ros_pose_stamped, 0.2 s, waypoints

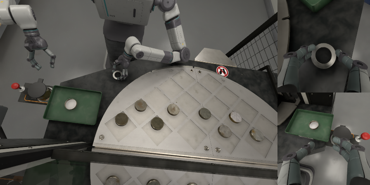R 577 -357 182, 62 17 -77, 26 -97 0, 47, tips 0 -33 145, 12 32 146, -12 32 146. L 496 5 21, 49 -36 -79, -69 -71 -11, 57, tips 0 39 145, 12 -29 146, -12 -40 147. Camera 895 101 880, -32 7 -94, -10 99 11
right_pose: {position: {x: 0.5773, y: -0.3570, z: 0.1822}, orientation: {x: -0.932, y: -0.121, z: -0.339, w: 0.045}}
right_gripper: {position: 0.0474}
right_thumb: {thumb_x: 0.0000, thumb_y: -0.0328, thumb_z: 0.1454}
right_index: {index_x: 0.0115, index_y: 0.0315, index_z: 0.1465}
right_middle: {middle_x: -0.0115, middle_y: 0.0319, middle_z: 0.1465}
left_pose: {position: {x: 0.4962, y: 0.0047, z: 0.0206}, orientation: {x: 0.871, y: -0.372, z: 0.313, w: 0.071}}
left_gripper: {position: 0.0567}
left_thumb: {thumb_x: 0.0000, thumb_y: 0.0392, thumb_z: 0.1454}
left_index: {index_x: 0.0115, index_y: -0.0293, index_z: 0.1462}
left_middle: {middle_x: -0.0115, middle_y: -0.0399, middle_z: 0.1466}

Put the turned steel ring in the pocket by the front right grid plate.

right_pose: {position: {x: 0.5771, y: -0.3565, z: 0.1834}, orientation: {x: -0.932, y: -0.121, z: -0.339, w: 0.044}}
right_gripper: {position: 0.0479}
right_middle: {middle_x: -0.0115, middle_y: 0.0323, middle_z: 0.1464}
left_pose: {position: {x: 0.4952, y: 0.0063, z: 0.0171}, orientation: {x: 0.871, y: -0.373, z: 0.311, w: 0.070}}
left_gripper: {position: 0.0085}
left_thumb: {thumb_x: 0.0000, thumb_y: 0.0092, thumb_z: 0.1374}
left_index: {index_x: 0.0115, index_y: -0.0133, index_z: 0.1412}
left_middle: {middle_x: -0.0115, middle_y: -0.0149, middle_z: 0.1416}
